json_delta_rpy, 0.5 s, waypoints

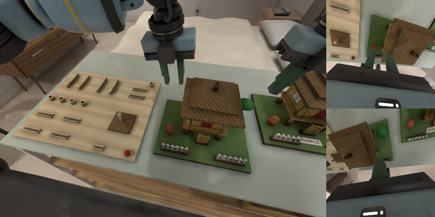R 489 -193 232, 0 16 -99, -1 -99 -16, 0. L 503 47 209, 3 -16 -99, 0 -99 16, 28. Base. Head 11 51. Camera 197 15 459, 62 13 -78, 20 -98 0

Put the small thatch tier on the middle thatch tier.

{"right": {"position": {"x": -48.7, "y": -111.9, "z": 30.0}, "rotation": {"roll": -6.3, "pitch": -0.2, "yaw": 0.0}}, "left": {"position": {"x": -29.7, "y": 96.0, "z": -60.0}, "rotation": {"roll": 5.1, "pitch": 0.4, "yaw": 0.0}, "grip": 0.91}, "base": {"forward": 0.1, "left": -0.2, "turn_left": 0.0}}
